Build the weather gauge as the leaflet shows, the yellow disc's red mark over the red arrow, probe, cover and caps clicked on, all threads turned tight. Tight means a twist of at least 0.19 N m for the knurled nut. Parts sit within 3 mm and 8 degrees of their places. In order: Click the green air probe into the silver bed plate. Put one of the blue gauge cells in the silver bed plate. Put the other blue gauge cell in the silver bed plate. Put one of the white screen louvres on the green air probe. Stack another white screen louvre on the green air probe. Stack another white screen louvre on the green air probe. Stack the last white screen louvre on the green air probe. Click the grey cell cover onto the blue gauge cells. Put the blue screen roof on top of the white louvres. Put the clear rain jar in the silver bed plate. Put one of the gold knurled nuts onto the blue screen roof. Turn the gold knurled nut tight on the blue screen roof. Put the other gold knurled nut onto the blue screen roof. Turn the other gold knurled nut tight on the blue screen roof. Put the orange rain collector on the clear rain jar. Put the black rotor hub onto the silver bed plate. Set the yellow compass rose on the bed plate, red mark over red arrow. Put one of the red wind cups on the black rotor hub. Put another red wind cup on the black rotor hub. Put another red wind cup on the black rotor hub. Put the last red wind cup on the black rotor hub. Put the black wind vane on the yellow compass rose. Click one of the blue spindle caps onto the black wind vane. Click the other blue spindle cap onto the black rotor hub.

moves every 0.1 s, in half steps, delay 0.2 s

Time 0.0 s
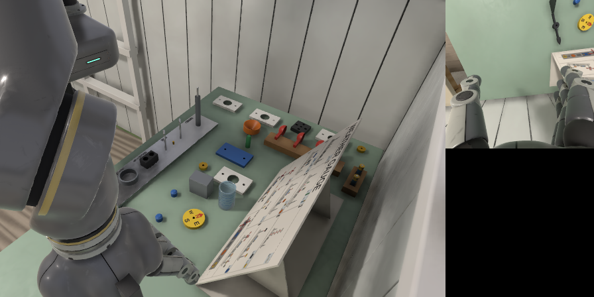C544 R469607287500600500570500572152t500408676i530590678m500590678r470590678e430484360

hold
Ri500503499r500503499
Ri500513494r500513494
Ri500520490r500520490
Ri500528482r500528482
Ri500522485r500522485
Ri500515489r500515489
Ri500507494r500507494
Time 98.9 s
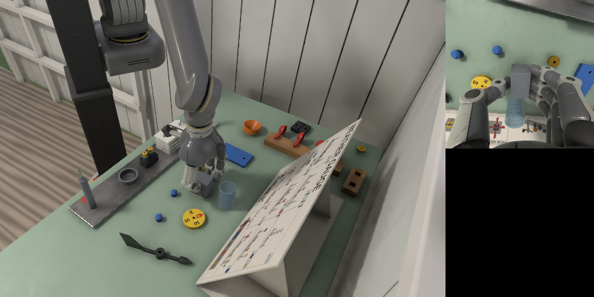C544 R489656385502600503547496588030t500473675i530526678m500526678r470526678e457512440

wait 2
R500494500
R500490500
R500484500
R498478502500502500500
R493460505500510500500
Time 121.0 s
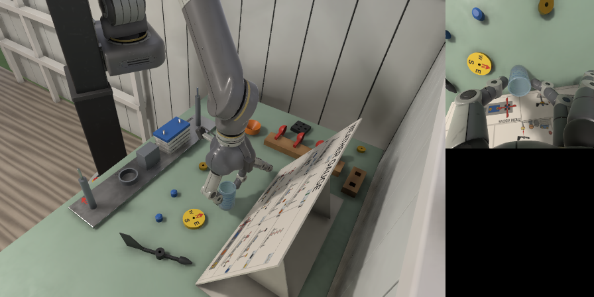C544 R506652374502600502571497570042t500465675i530623659m500531678r470625657e466520437

Rt500524492i500495504m500465485r500495504
Rt500525491i500492506m500463484r500492506
Rt500526491i500494505r500492506
Ri500496503r500492506
Ri500498501r500492505
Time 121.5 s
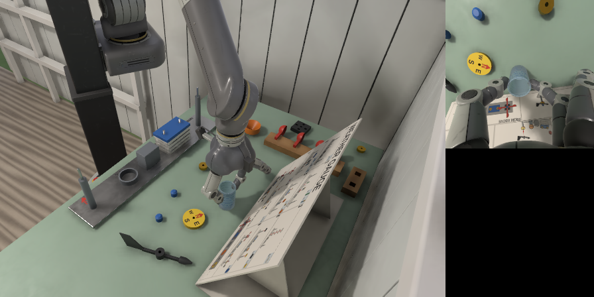C544 R506652374502600502571497570036t500468675i530614666m500527676r470618663e466520437

Rr500492505
Rr500492505
Ri500496502r500492505
R500494502i500494503r500493504
R500488502
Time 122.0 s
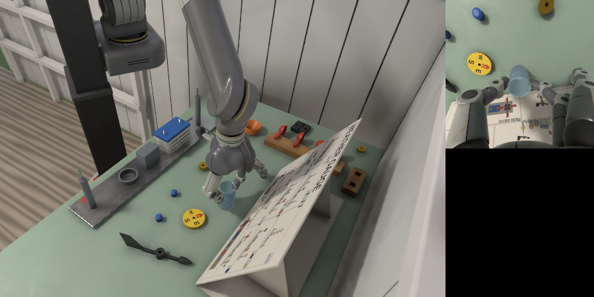C544 R506652374502600502571497570036t500468675i530608670m500528676r470605671e466520437

R498484500i500494503
R498480500500502500500i500494503
R491462502500504500500
R478446508500510500500i500495502r500499500
R445444517502524502500
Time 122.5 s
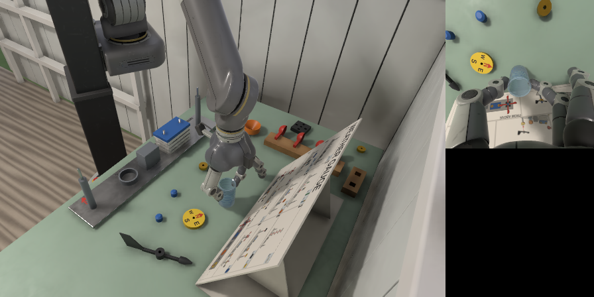C544 R506649374502600502572497570036t500468675i530600674m500528676r470599675e466518439

R415450523503538503500
R396460527504544501500r500497501
R389470530503548503500
R389474532503550503500
R389476530503550503500
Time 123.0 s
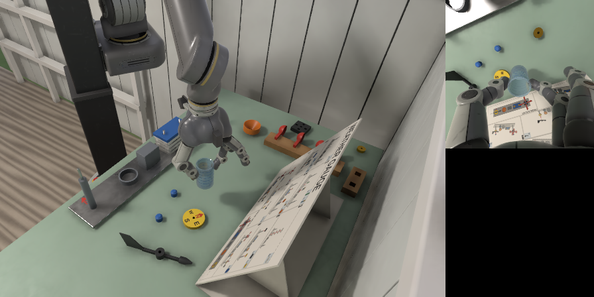C544 R488635378502600502587497548036t500468675i530595676m500528676r470597675e456505448

R387482531504550501500
R385488531504548501500
R387502529503548503500
R396520529503546503500
R422544522504534501500
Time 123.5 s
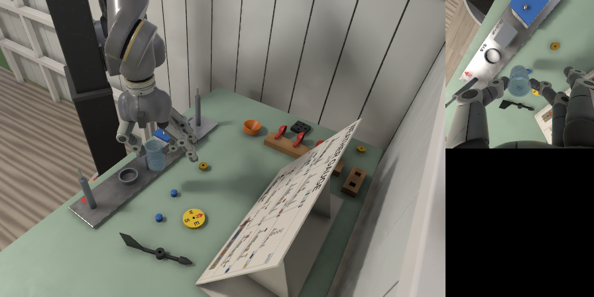C544 R457630387503600503600496502036t500468675i530595676m500528676r470595676e444496458

R448560513504522501500
R474558507502512502500
R491544502
R498524502
hold
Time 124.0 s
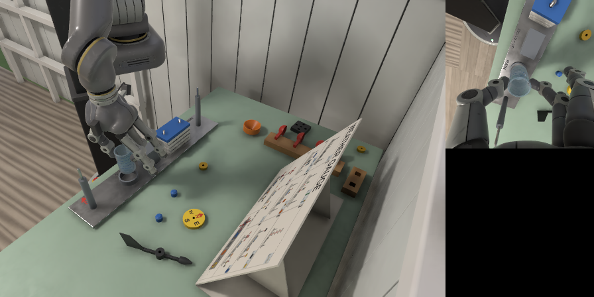C544 R438642392504600505596498473036t500468675i530595676m500528676r470595676e441498453

hold
hold
R500502500496500499500
R500506498494500499500
R500506498
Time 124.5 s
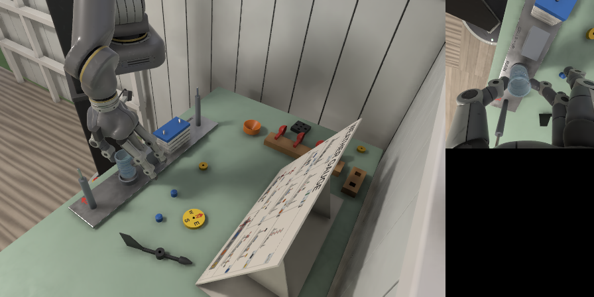C544 R438645392503600505596498473036t500468675i530595676m500528676r470595676e441499451

R499506496498500500500
R499506496
R498504498
R500504500496500499500
R502504502
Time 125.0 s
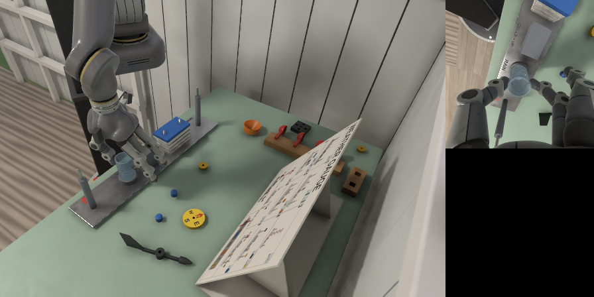C544 R438647391504600502596497473036t500468675i530595676m500528676r470595676e441499450

R501502504498500502500
hold
hold
hold
R500502500498500500500
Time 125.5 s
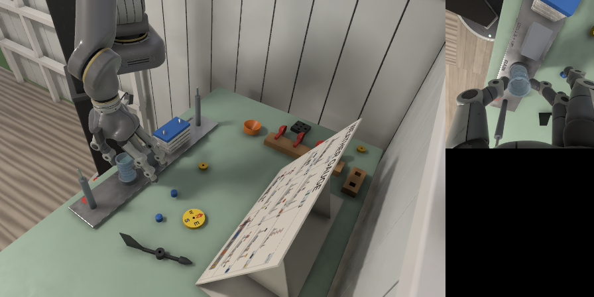C544 R438647392504600500596496473036t500468675i530595676m500528676r470595676e441499450

R502506502
R502510502496500501500
R502510500
R502512500
R502514500
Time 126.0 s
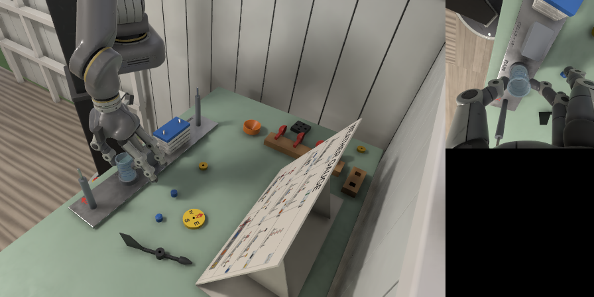C544 R438648392503600497596496473036t500468675i530595676m500527676r470595676e441498451

R502500498
Rm500465487
hold
hold
hold
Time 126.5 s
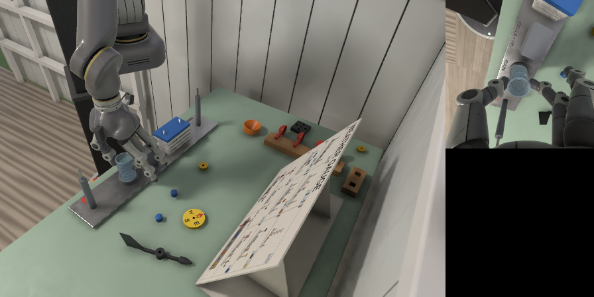C544 R438648392503600497596496473036t500468675i530595676m500527676r470595676e441498451

hold
R502504500
R502506500502500502500
R502510498505500505500
R502512498503500505500
R502514500
R502516500
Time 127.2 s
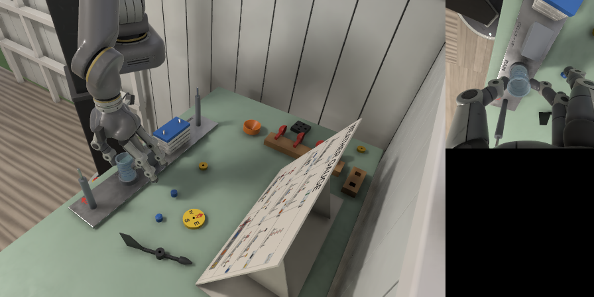C544 R438648392502600499596498473036t500468675i530595676m500527676r470595676e442499451

R502518500
R502500498500500500500m500464485
hold
hold
hold
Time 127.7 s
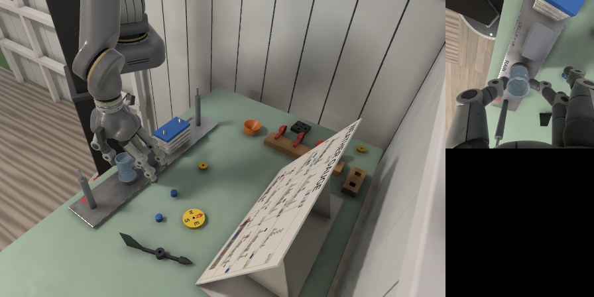C544 R438648392502600498596498473036t500468675i530595676m500527677r470595676e442499451

hold
hold
R502504500500500502500
R502506500501500504500
R502510500503500505500
R502512500503500505500
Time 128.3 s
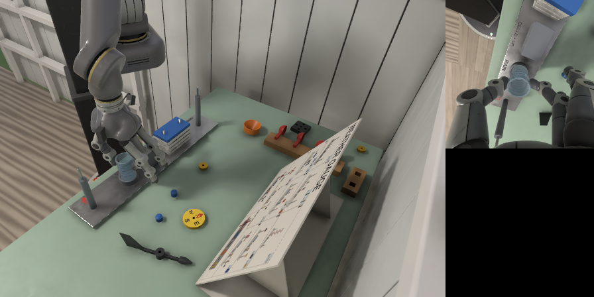C544 R438648392501600498596499473036t500468675i530595676m500527676r470595676e443499451

R502514500
R502516500500500502500
R502518500
R502498498
R502498498
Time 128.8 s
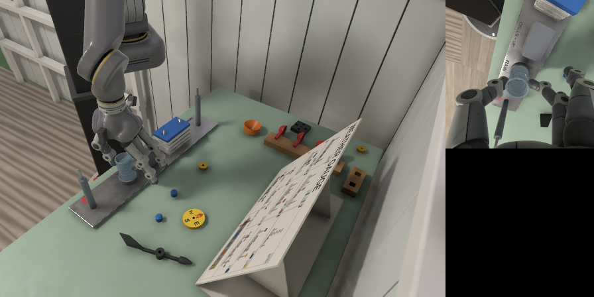C544 R438648392498600499596501473036t500466675i530595676m500526675r470595676e445500451

hold
R500502500500500500500
hold
hold
R502498500
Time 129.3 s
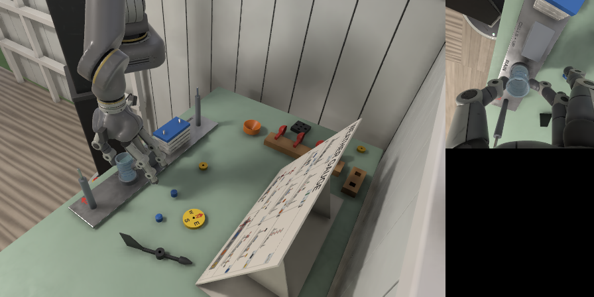C544 R438648392498600499596501473036t500467675i530595676m500526676r470595676e445499451

R500496500
R499498496507500504500
R500498492513500505500t500525491m500463483
R501500494
R500500500504500501500
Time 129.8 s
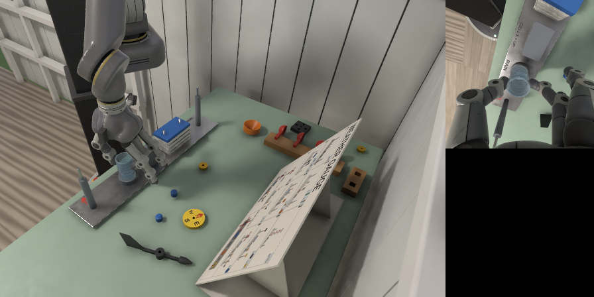C544 R438647391497600503596504473036t500468675i530595676m500527676r470595676e445500451

hold
hold
hold
R499502504497500497500
R499504506493500496500
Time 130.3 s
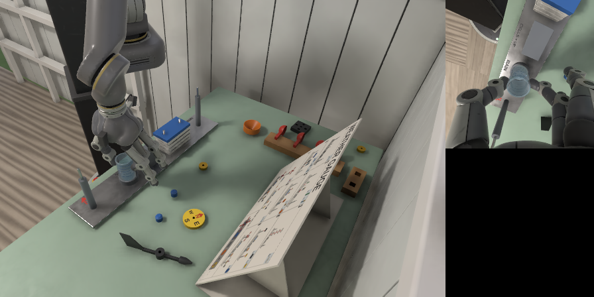C544 R438647391496600506596505474036t500468675i530595676m500527676r470595676e447501449

R499506504
R501508504496500499500
R502510502
R500510502498500502500
R500510502
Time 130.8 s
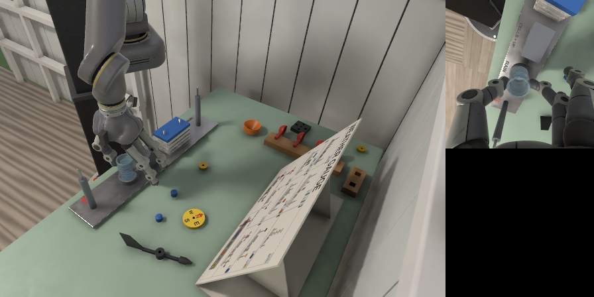C544 R438649392498600501596503473036t500468675i530595676m500527676r470595676e445501450

R500508500498500500500
hold
hold
hold
R500502500t500513497m500480493
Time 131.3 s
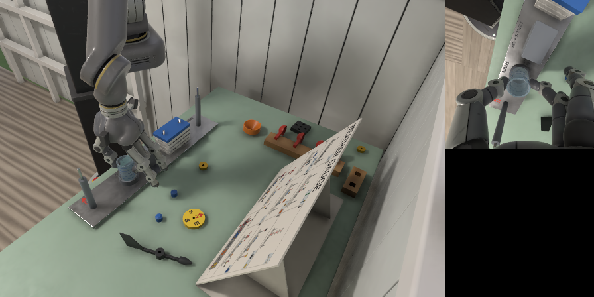C544 R438651392497600500596503473036t500468675i530595676m500527676r470595676e446501449

Rt500501500m500499500
Rt500498500m500501500
Rt500497500m500502500
R500500500t500497500m500503500
R500490500t500497500m500503500
R500466500t500497500
R501444504t500498500i500512494m500504500r500512494
R507428526500496498500i500520489m500504501r500517491
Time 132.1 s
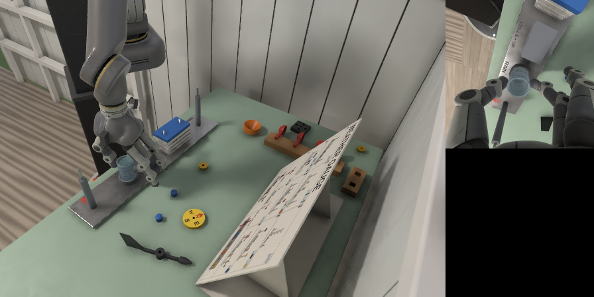C544 R438650392497600500596503473044t500464675i530595676m500531677r470595676e446501450

R514424548500494498500t500503500i500528482m500498501r500528482
R519442565500492498500t500504501m500497501
R520468570502490498500
R518484559502492498500t500504500m500497500
R513490544502494498500i500502498m500496499
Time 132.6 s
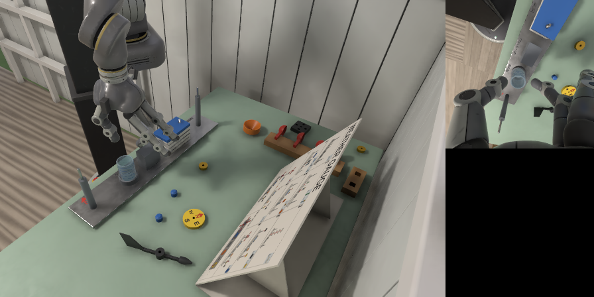C544 R441632401499600499597500478045t500464675i530621660m500532678r470621661e439490469

R507494524t500509497i500499501m500486496r500499500
Rt500503499i500502498m500496499r500502498
Rt500509498i500499501m500489497r500499500
Rt500498502i500503497m500507503r500503497
B499500499
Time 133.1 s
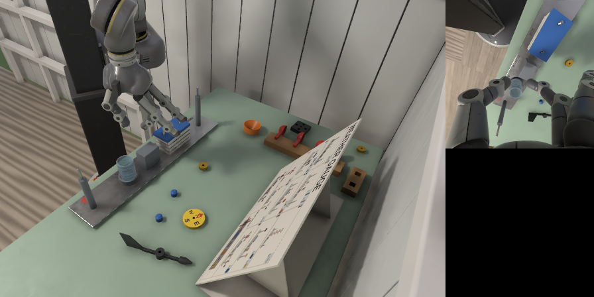C544 R444630411500600500598500482028t500471674i530622660m500522675r470619662e434487477

Rr500503497 B494500491
Ri500504496 B485500476
Rm500501500 B475501460
Rt500499500r500505496 B466502447
R496500499r500506495 B461502439
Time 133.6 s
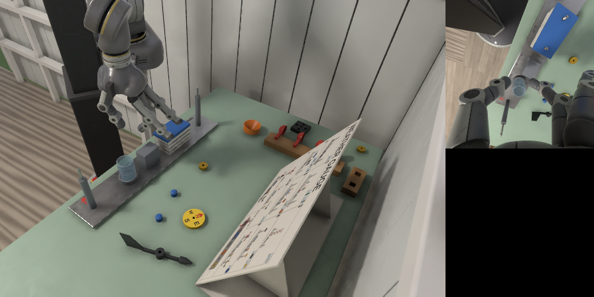C544 R439630409500600500598500479036t500470676i530622660m500529678r470616664e431487475

B458502436
Rr500505496 B458502436
Rr500505496 B462502440
Rr500505496 B468502449
Rr500504497 B476501464
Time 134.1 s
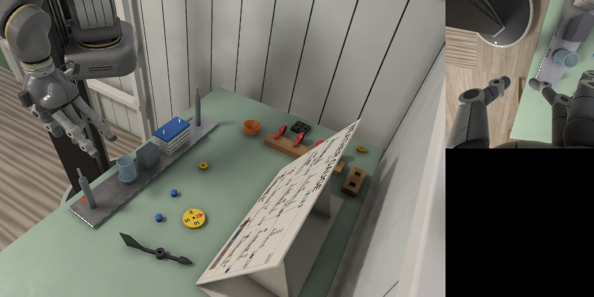C544 R398630397500600500590500457037t500469676i530622660m500529678r470619662e406487463

B487501481
B498500491
R506500501 B507500487
B515500473
B523500458
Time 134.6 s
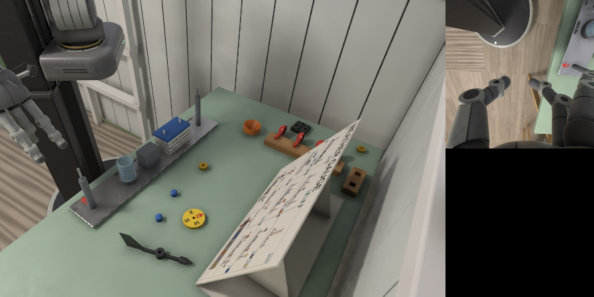C544 R377630395501600500584499446037t500469676i530622660m500529678r470624658e393487459

B530499446
B535498436
R498500500 B537498431
B538498431
B537498432
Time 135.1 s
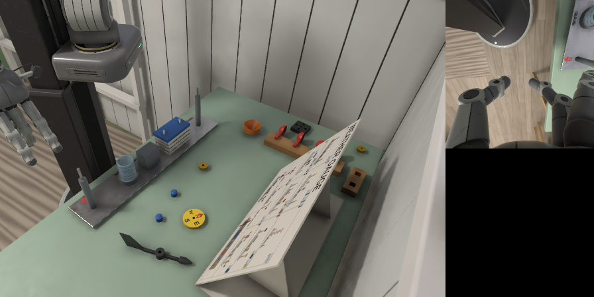C544 R376630396500600500574500433037t500469676i530622660m500529678r470624658e403487456

B535498437
B530498445
R500500500 B524499457
R500500500 B516499472
B508500486
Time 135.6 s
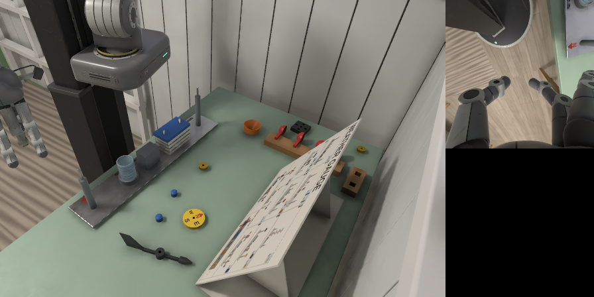C544 R374630398500600500555500417037t500469676i530622660m500529678r470624658e415487450

R500500500
hold
hold
R526492483500486500500 B500500500
R554482467500470500500
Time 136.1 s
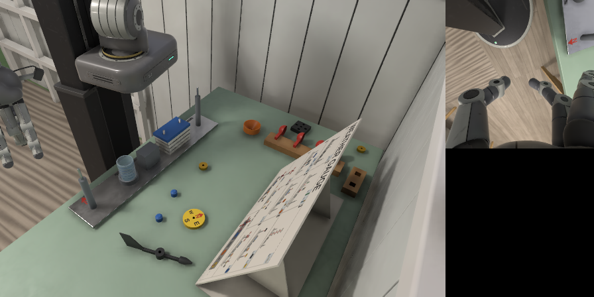C544 R374630398500600500551500414037t500469676i530622660m500529678r470624658e418487448

R582474450500456500500
R605472441500446500500
R617470441500444500500
R622468444500446500500
R625468449500446498500
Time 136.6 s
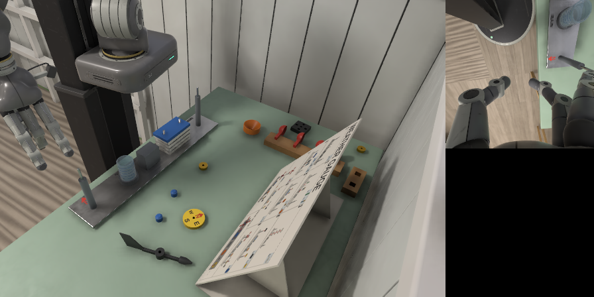C544 R391625388500600500575500434037t500469676i530622660m500529678r470624658e422486451

R627472453500448498500
R627474460500450498500
R630472464500450498500
R633472471498452498500
R634474477498454498500
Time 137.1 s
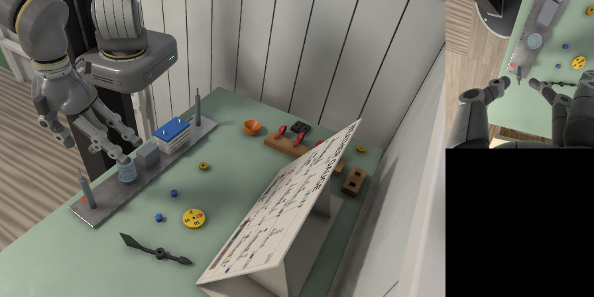C544 R426616374499600501598501480037t500469676i530622660m500529678r470624658e428486452

R634476484500454498500
R636476486500454498500
R637476492500456498500
R635476498500456498500
R636476504498456498500
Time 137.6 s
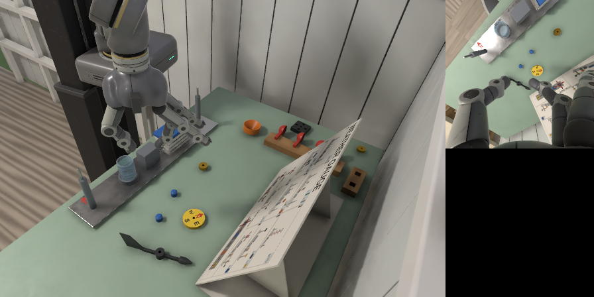C544 R464609369499600500597500526037t500469676i530622660m500529678r470624658e435488447

R635476508498458498500
R636476515500458498500
R635476521500458498500e540520468
R634478524500460498500
R631478530500460498500
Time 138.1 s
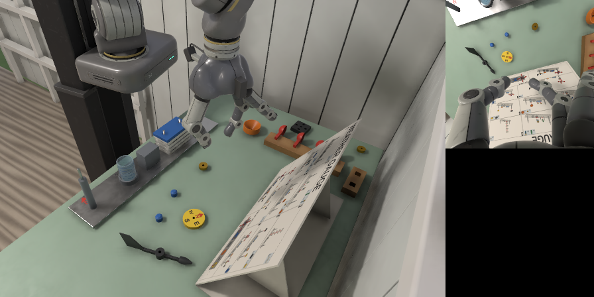C544 R502602370500600500577500564037t500469676i530622660m500529678r470624658e446491440

R631478536498460500500
R631478540498460500500
R629478546500460498500
R626478549500460498500
R623478555498460498500
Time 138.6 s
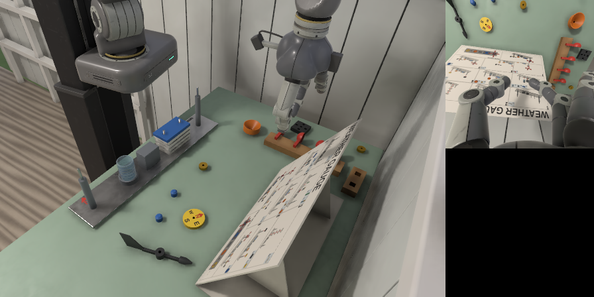C544 R539595380499600500546500589037t500469676i530622660m500529678r470624658e461499433

R622478561498460498500
R619480566500460498500
R616482568500462498500
R603488565498466498500
R589494562498470500500
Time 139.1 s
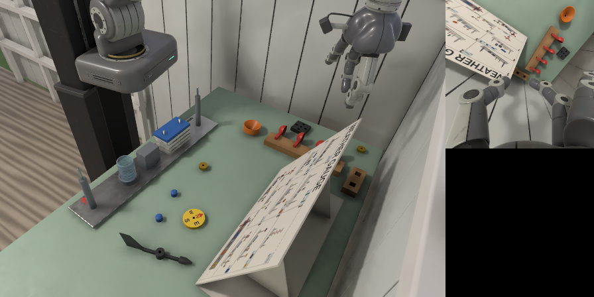C544 R574589396499600500509500600037t500469676i530622660m500529678r470624658e482513431

R578500564500470500500
R573514569500470498500
R568524574498470498500
R562550575498470498500
R555586569500472500500
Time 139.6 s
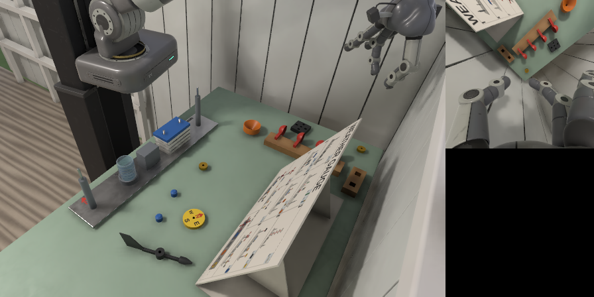C544 R599589415499600501478499597037t500469676i530622660m500529678r470624658e504532439

R545614548500480500500
R538628522500488498500
R529632506
R524636495
R516630493
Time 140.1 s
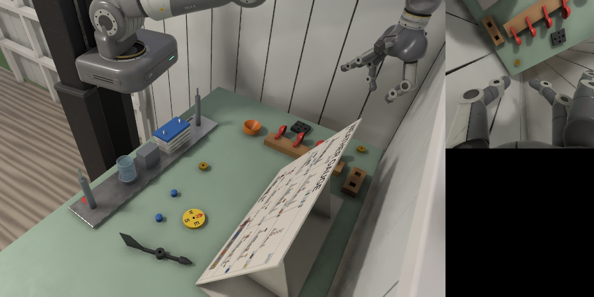C544 R612613431499600500457500590037t500469676i530622660m500529678r470624658e516551447

R509618494
R507594495
R503570497
R501540496
hold
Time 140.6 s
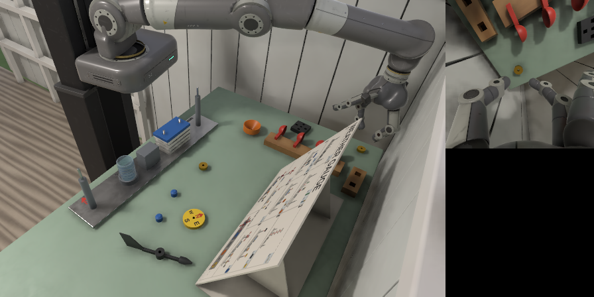C544 R616647430499600500456499590037t500469676i530622660m500529678r470624658e520568446

hold
hold
R500510500
R500522500
R500530500
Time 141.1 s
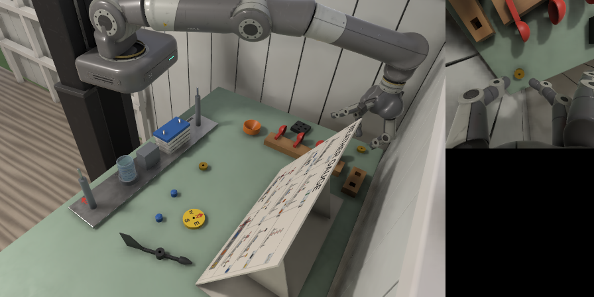C544 R616652430500600500456500590037t500469676i530622660m500529678r470624658e520569446

R500532500
R500530500
R500522498t500505500i500503497m500495500
R500516498t500506500
R500510500m500495500
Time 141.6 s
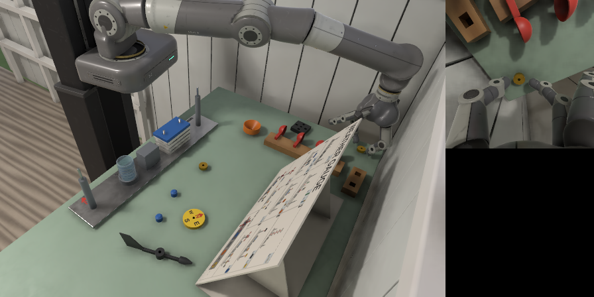C544 R616660430500600500457500590037t500469676i530622660m500529678r470624658e520574446

R500504500t500503499i500503497m500496499
Rt500507498i500501499m500490497r500498502
Rt500510497i500497503m500485495r500494505
Rt500512496i500494505m500484494r500491508
Ri500492506r500491507
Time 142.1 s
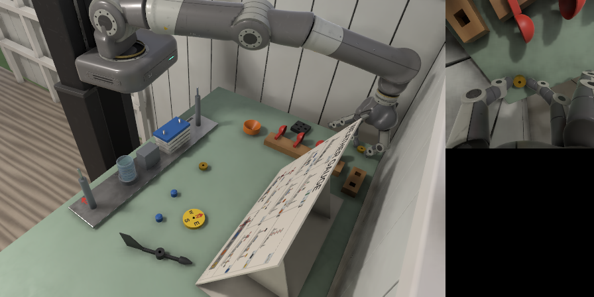C544 R616662430500600500457500590025t500474676i530620661m500522677r470623658e520575446

Ri500492506m500485495r500492506
Rt500511497i500494504r500494505
Ri500495503
hold
Ri500495503r500498501
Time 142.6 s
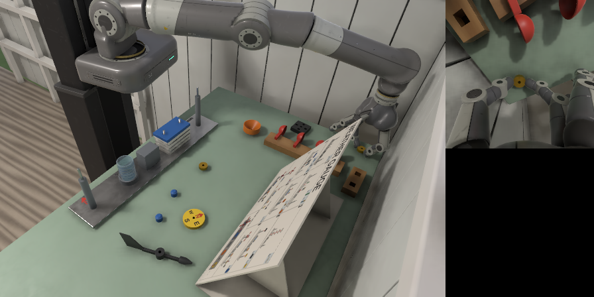C544 R616662430500600500457500590021t500476675i530611668m500521677r470609670e520575446

Ri500494503m500484494r500496503
R500496500
R500492500i500495503r500497502
R500484500t500507498i500494503m500489497r500501499
R498476500t500504499m500494498
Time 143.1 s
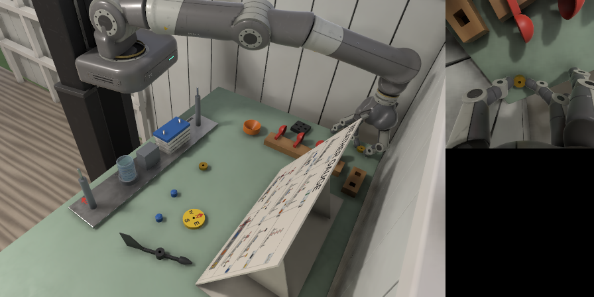C544 R616662430500600500457500590021t500476675i530602673m500521677r470606672e520575446

R490460500i500498501r500502499
R479448502i500499500r500499500e483424476
R464450505t500505498m500492497e474410468
R452466506m500493498r500501499
R447472507m500492497r500497501
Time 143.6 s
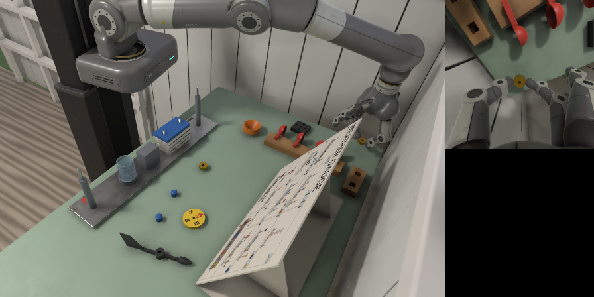C544 R613652430500600500457500590022t500476676i530597675m500522678r470605672e518564443

R443472508t500506498i500499500m500491497r500495503
R428474509500502502500t500507498m500489496
R414476510t500506498i500498501m500491497r500495503
R401476514502502502500t500507498m500489496r500497501
R391474514502502502500t500508497m500487495r500499500
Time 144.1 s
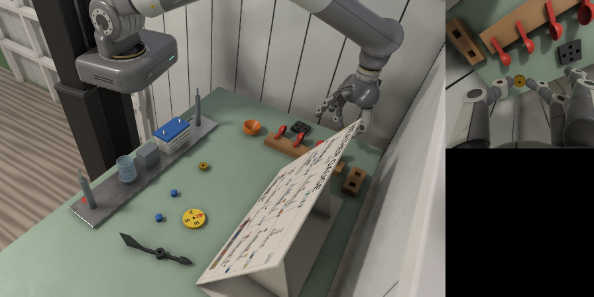C544 R596645432501600499457501590022t500476675i530596676m500521677r470601674e506538436

R393474514t500510497m500485495r500499500
R405478513502502502500t500511496m500484494r500497501
R427484509
R445488507r500497501
R468492505
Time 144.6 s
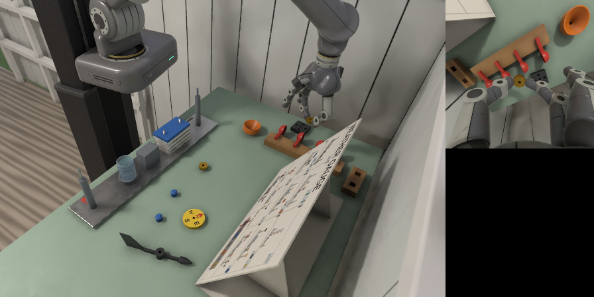C544 R568638436501600499459501591021t500476675i530595676m500521677r470597675e487515434

R487496501t500507498m500489497
Rt500506498m500491497
Rt500504499m500493498
Ri500502499r500502499
B497500495
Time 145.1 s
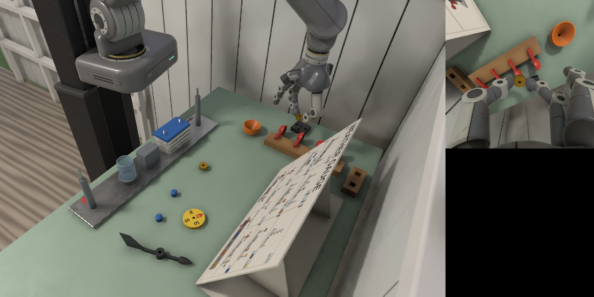C544 R562637437500600500459500591022t500476675i530594676m500521678r470594676e482510435

B488500484
B477501468
R494496499 B467501454
R497498497t500505498m500492497r500501500 B458502444
Rt500505499i500501499m500493498 B453503435
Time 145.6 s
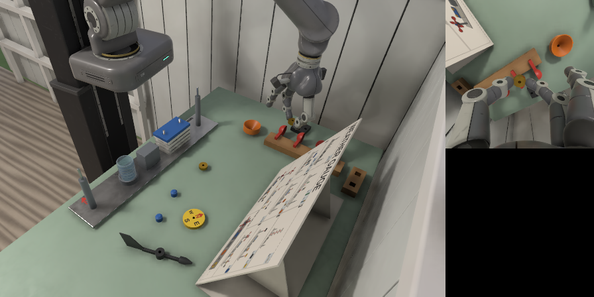C544 R553637429499600500466500594022t500476676i530596676m500521678r470596675e475510433

R498498500 B451503431
B451503434
B453503437
B459502445
B468501457
